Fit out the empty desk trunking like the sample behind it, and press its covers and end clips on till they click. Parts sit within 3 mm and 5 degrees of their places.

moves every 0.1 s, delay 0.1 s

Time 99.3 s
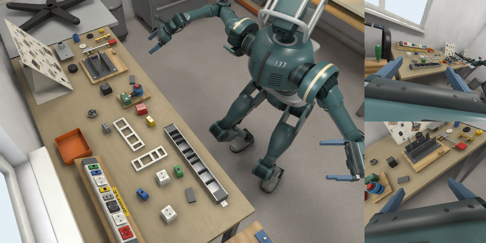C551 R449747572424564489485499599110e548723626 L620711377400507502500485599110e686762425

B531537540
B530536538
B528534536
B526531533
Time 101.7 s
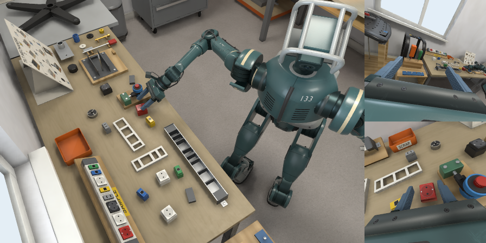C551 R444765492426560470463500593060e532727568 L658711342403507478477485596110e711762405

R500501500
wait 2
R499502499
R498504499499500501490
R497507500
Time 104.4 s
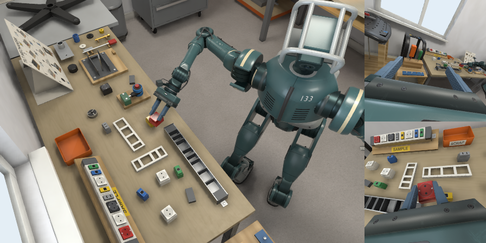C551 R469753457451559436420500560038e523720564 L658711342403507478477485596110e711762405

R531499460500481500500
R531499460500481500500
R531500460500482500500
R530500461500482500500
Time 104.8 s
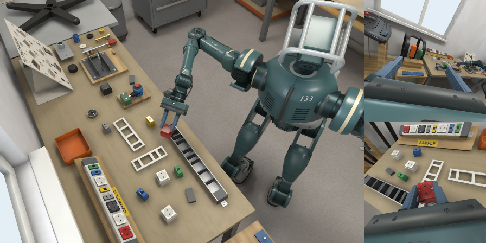C551 R485753438474559424405500532038e512717556 L658711342403507478477485596110e711762405

R530500461500481500500
R531500461500481500500
R531500462500482500500
R531500462499482500500
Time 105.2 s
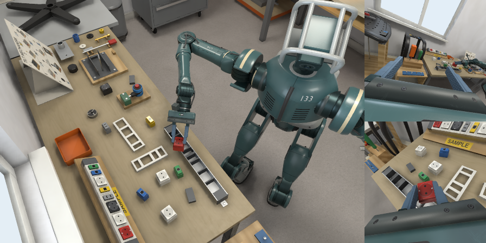C551 R497753423494560420400500508038e499714543 L658711342403507478477485596110e711762405

R530500462499482500500
R530500463500482500500
R531500463500482500500e480493457 Le500500499
R531501463499482500500
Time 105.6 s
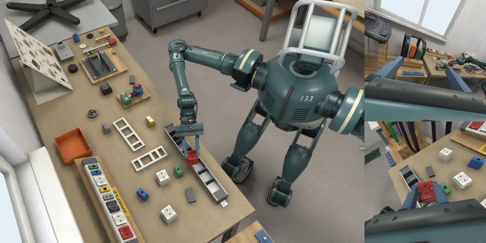C551 R511753407516560421402500480038e490712525 L658711342403507478477485596110e711762405

R530502464499482500500
R530504465500482500500
R526505468500484500500
R522505474500487500500
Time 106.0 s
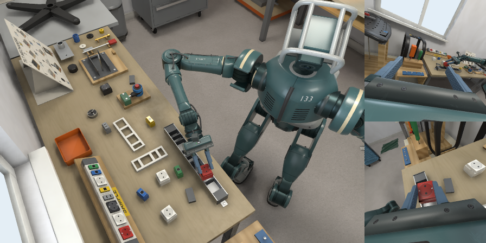C551 R524755392536560428411500455038e485711504 L658711342403507478477485596110e711762405

R516505482500491500500
R510503489499494500500
R504501495
hold
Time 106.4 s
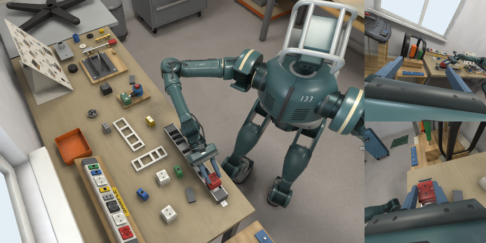C551 R530756387543559432416500446038e485713496 L658711342403507478477485596110e711762405

R500500500
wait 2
R501503500
R501506501500499500500
R501510501
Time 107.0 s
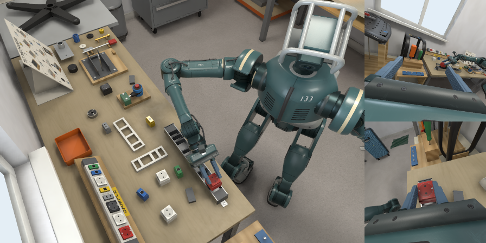C551 R530758387544559432416500445038e485714496 L658711342403507478477485596110e711762405

R501513501501500499500
R502515501
R501514500
R500515500
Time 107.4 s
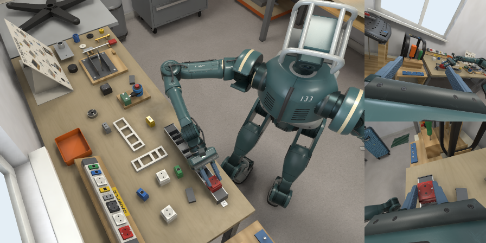C551 R531764387544559433416501445038e485716496 L658711342403507478477485596110e711762405

R499516500
R499514500e500502498
R500509500
R500504500
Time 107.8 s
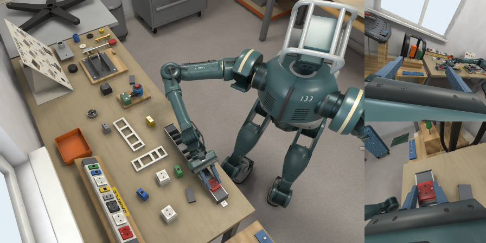C551 R531769387544559433416501445038e485717495 L658711342403507478477485596110e711762405

hold
hold
R499503500500500500511
hold
hold
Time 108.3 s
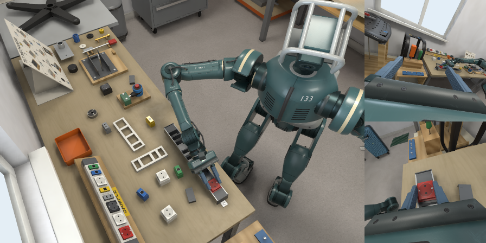C551 R531769387545559433416501445047e485718495 L658711342403507478477485596110e711762405

hold
hold
R498502499501500500500
hold
R499501499
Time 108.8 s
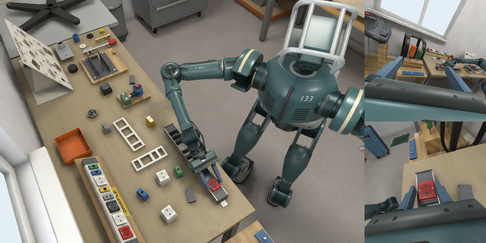C551 R531769387545559433417501445048e485718495 L658711342403507478477485596110e711762405

R499501499
hold
R499500499
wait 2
R500499500
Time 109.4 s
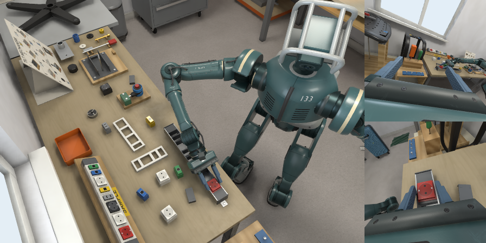C551 R530769387545559433416501445049e485718495 L658711342403507478477485596110e711762405

R500497500500500500504
R500493500
R497488499500500500507
R492483496
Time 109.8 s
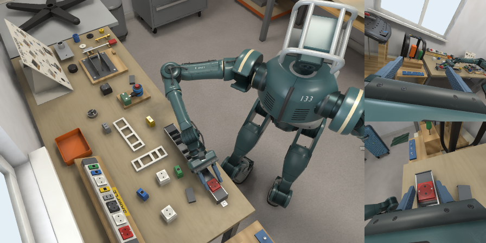C551 R530767387545559433416501445057e485717495 L658711342403507478477485596110e711762405

R482482490499499500500
R472483485499498500500
R465486481499498499500
R461490478498497499500
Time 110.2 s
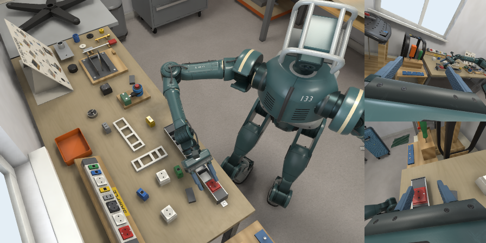C551 R521759382546559433417501444060e485718492 L658711342403507478477485596110e711762405

R458495477
R457498476499498500500
R457501476498497500500
R457504476
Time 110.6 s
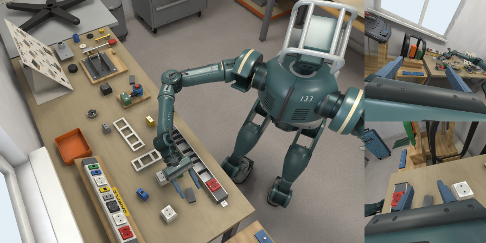C551 R503757371550557434420501440060e487722480 L658711342403507478477485596110e711762405

R460508478499499500500
R467511481499498500500
R477516485499499500500
R487518490
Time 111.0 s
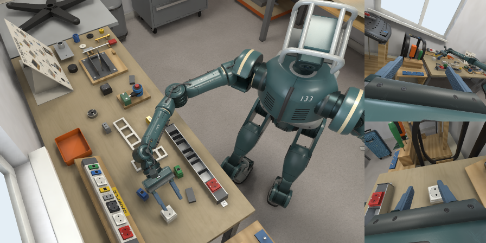C551 R488761362553555435423500437060e494726463 L658711342403507478477485596110e711762405

R494515494
R498511497
R499507498
R499503499500500500500
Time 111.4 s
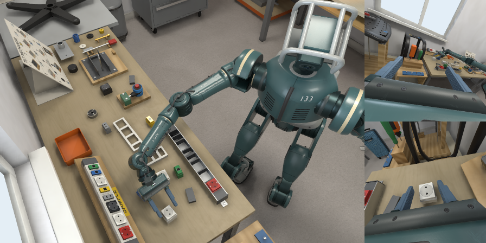C551 R486767359552555435422500437060e496728459 L658711342403507478477485596110e711762405

hold
hold
R501502500
R502505499500499501490
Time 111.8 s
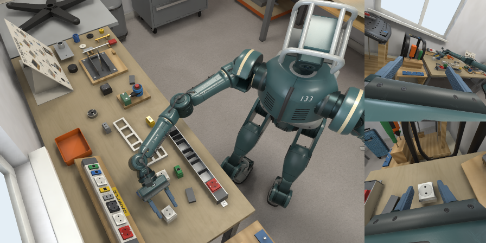C551 R486767359553555435422500437060e497728459 L658711342403507478477485596110e711762405

R502507499
R502506499500500500476
R501504500
hold
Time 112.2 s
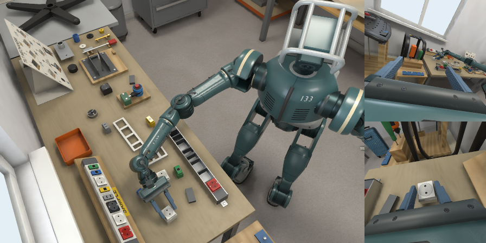C551 R487770359553555435423500436039e497729458 L658711342403507478477485596110e711762405

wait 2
R500500500500500500493
R500498500500500500504
R502493503
R506487507
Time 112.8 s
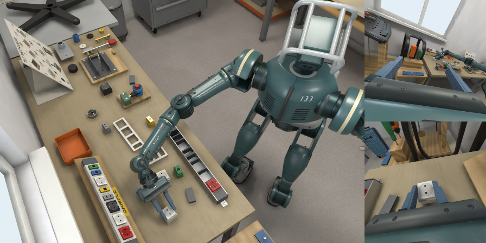C551 R487769359553555435423500436038e496729460 L658711342403507478477485596110e711762405

R513482514500501500500e482489533
R520480521500502500500
R527481529500502499500
R533483534500502499500
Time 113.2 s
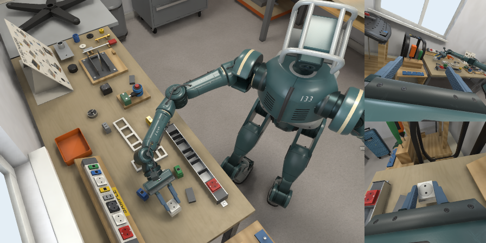C551 R493762366551555434421499439038e488724478 L658711342403507478477485596110e711762405

R536485536500502500500
R537487537500502500500
R538491538500502499500
R537495537500502499500
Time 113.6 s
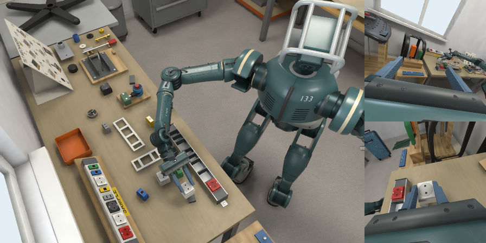C551 R508756383548555431418499442038e485719499 L658711342403507478477485596110e711762405

R533500533
R528504528501501500500
R520506520e502493518
R513505513500501500500e502495511
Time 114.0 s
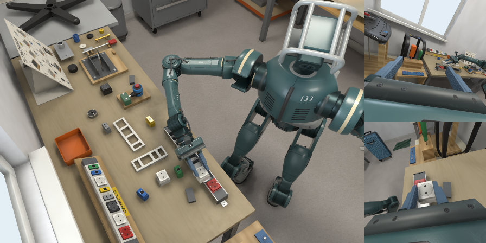C551 R521756397546555430417500445038e486717511 L658711342403507478477485596110e711762405

R506503506
hold
R500501500
hold
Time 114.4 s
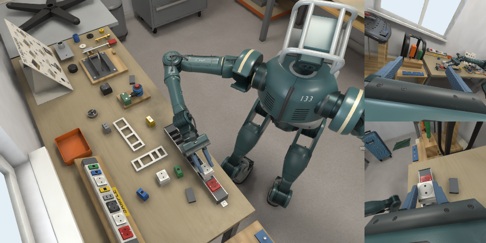C551 R523758399545555430416500445038e486716512 L658711342403507478477485596110e711762405

hold
R500502500
R500505499
R500508499
R500511500
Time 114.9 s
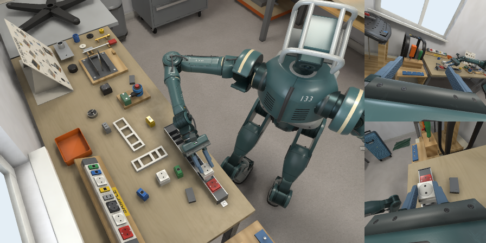C551 R523759399545555430416500445038e486717512 L658711342403507478477485596110e711762405

R500513500
R500514500
R500514500
R500515500
